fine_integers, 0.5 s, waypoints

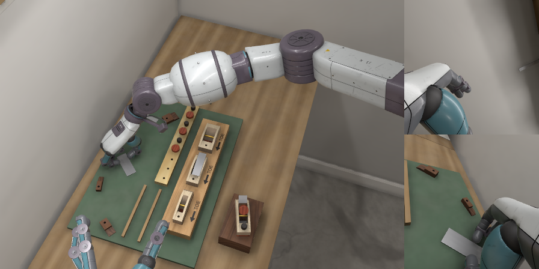R 858 -111 12, 0 0 -100, 61 80 0, 13, tips 24 34 134, 26 80 136, 9 56 79. L 610 221 427, 33 -93 17, -94 -34 1, 119, tips 22 14 152, 30 -130 154, 6 -130 154. Base. Camera 369 444 1130, 22 -54 -81, -92 -38 1
85823,-11105,1213,10040,29743,-61,1307,2417,3407,13352,2593,7957,13553,881,5552,7899,60995,22109,42723,13095,-9144,15500,11900,2154,1368,15190,2990,-12964,15358,581,-13013,15448,0,0,0

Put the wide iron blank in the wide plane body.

83879,-9636,5933,8304,24478,-2610,0,2468,4156,13013,2713,7153,13201,884,5488,7951,61007,22111,42745,13096,-9145,15501,11900,2154,1368,15190,2990,-12964,15358,581,-13013,15448,-10,-8,1
